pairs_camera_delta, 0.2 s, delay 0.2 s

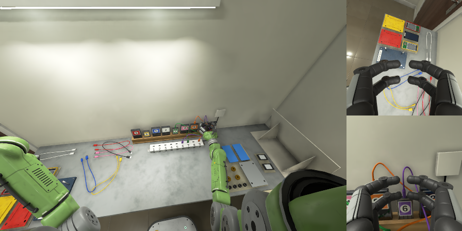R 240 56 866, -12 -74 66, 99 -6 11, 12, tips 18 -15 130, 18 13 130, -18 13 130, -18 -13 130. L -612 246 488, -53 55 64, -26 -83 50, 15, tips 19 16 130, 18 -15 130, -18 -15 130, -18 15 130. Base. Camera 808, 0 -72 -70

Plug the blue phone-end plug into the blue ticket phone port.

R: position x=+66 y=+19 z=-43 rotation rx=-3.3 ry=+15.5 rz=+9.5 grip=+9 thumb thumb_x=+0 thumb_y=-4 thumb_z=+1 index index_x=+0 index_y=+6 index_z=+1 middle middle_x=+0 middle_y=+5 middle_z=+1 ring ring_x=+0 ring_y=-5 ring_z=+1 | L: position x=+15 y=+7 z=+43 rotation rx=+11.8 ry=-8.6 rz=-21.4 grip=+2 thumb thumb_x=+0 thumb_y=+1 thumb_z=+0 index index_x=+0 index_y=-1 index_z=+1 middle middle_x=+0 middle_y=-1 middle_z=+1 ring ring_x=+0 ring_y=+1 ring_z=+1 | base forward=+0 left=+0 turn_left=+0.0
